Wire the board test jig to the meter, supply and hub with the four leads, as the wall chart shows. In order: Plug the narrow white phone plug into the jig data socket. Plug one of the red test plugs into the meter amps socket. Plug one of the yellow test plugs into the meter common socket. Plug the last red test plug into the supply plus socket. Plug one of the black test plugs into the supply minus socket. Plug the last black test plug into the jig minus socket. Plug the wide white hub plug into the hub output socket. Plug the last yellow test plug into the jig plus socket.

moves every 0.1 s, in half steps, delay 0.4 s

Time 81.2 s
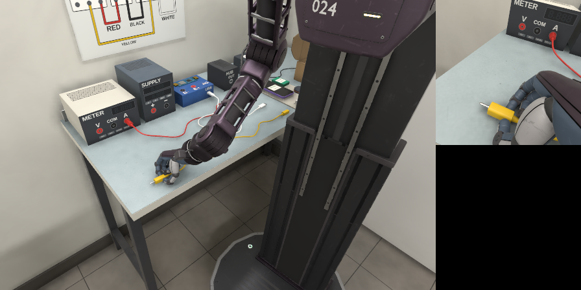C539 R461638379463587468434500575004t515527590i515550592m505536562r492533556l482533550e527564420

R500468497m500500497r500500498l501501498
R500456500t500507498i500493497r500500498
R501456498t500504499i500496498m500500497r500500498l500500498
R501470498r500500498l500500498
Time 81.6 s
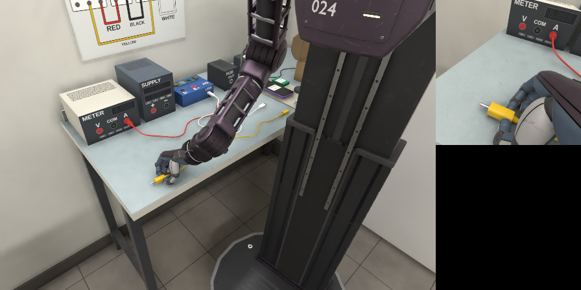C539 R461638378463587468434500575002t515527589i516548591m505536559r492533554l482533548e527564420

Rm500500498r500500498
Rm500501498r500500498l500500498
hold
hold
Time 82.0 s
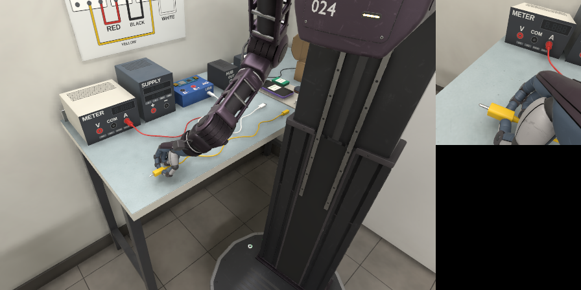C539 R461630378463587468434500575002t515527590i515548591m505536556r492533551l482534546e528562423

Rm500501499r500501499l500501499
hold
R501500498
hold
Rr500501499
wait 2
R482488517496514505500
R464478538493532510500r499501499l500501500
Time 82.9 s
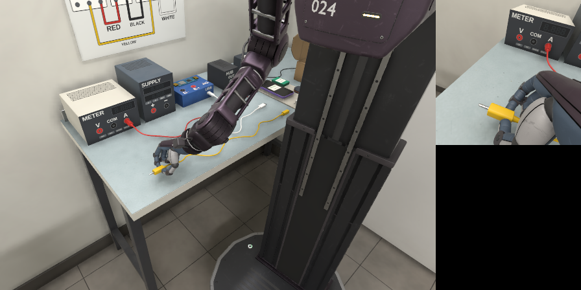C539 R461629379463587468434500575003t515527590i516549591m505538553r492535548l482534543e528562423

R444476558490548513500
R430482565489556514500
R422482569492562514500
R418480568495564514500t501505498i500494497
R419478564500564510500t501507497i501493497
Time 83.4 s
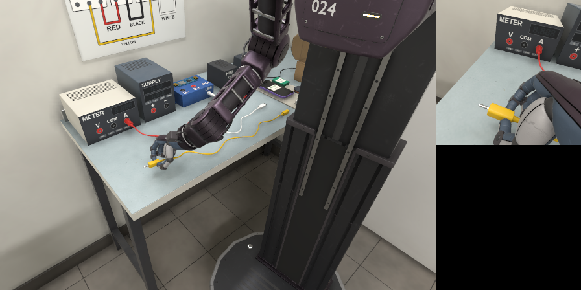C539 R456627384456585471445500584003t515527590i516549591m505538553r492535547l482535543e529562423

R421478558507564508500t501508497i501492496e442540421
R430480550509566504500t502509496i502491495e441542390
R443486539509566502500t502510496e436540359
R460498530505566496500t501510495i502490494e429526346
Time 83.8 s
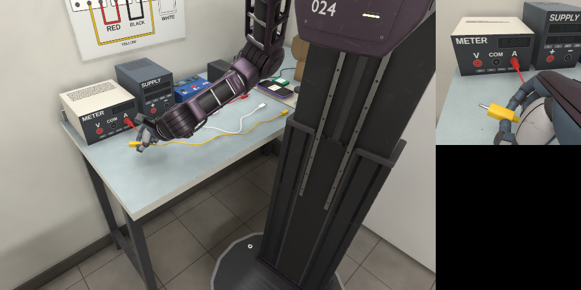C539 R442623396441579485478502598003t515527590i515548591m505538553r491536547l482535543e524566417

R476512522499564492500t501510495e417506352
R491524516493564490500e408488373
R499530514487562488500e397472397
R506534512485560486500e392462428
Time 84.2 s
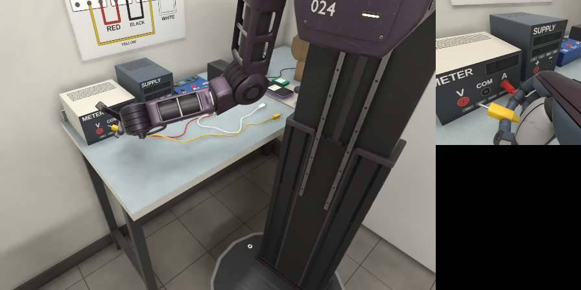C539 R427620409439577519527498596003t515528590i516548592m505538553r491536547l482535543e513574397

R506534512485554486500e393454462
R495532519490536490500e405458496
R483526525494518495500e425466519
R485514519
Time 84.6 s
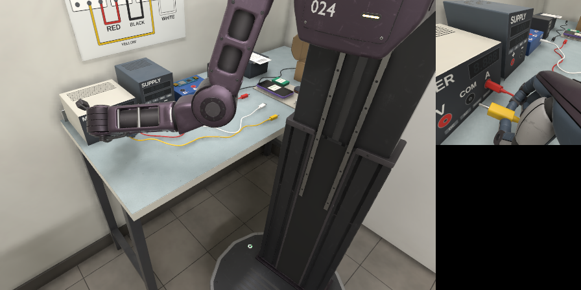C539 R425625414457583536564500577003t515528590i515548591m505538553r491536547l482535543e496573372

R494504508
Rt501508496i501491495
Rt501505498i501495497
Rt501504499i501496498
